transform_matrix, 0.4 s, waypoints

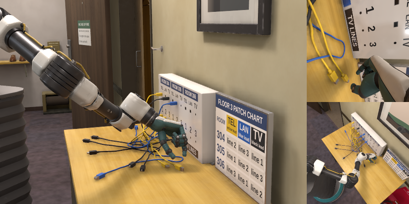R 270 -685 53, -30 -54 -78, 87 -48 0, 17, tips 15 25 124, 15 69 125, 6 44 74, -10 40 66, -21 39 59. Base. Camera -933 -1306 496, 84 50 -19, 51 -86 -2
matrix: 0.379 0.875 -0.302 0.270 0.685 -0.485 -0.544 -0.685 -0.623 -0.001 -0.782 0.053; gripper: 0.017; thumb: 0.015 0.025 0.124; index: 0.015 0.069 0.125; middle: 0.006 0.044 0.074; ring: -0.010 0.040 0.066; little: -0.021 0.039 0.059
base: 0.000 0.000 0.000

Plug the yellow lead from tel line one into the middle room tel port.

matrix: 0.379 0.875 -0.302 0.268 0.684 -0.485 -0.545 -0.684 -0.623 0.000 -0.782 0.039; gripper: 0.016; thumb: 0.016 0.024 0.124
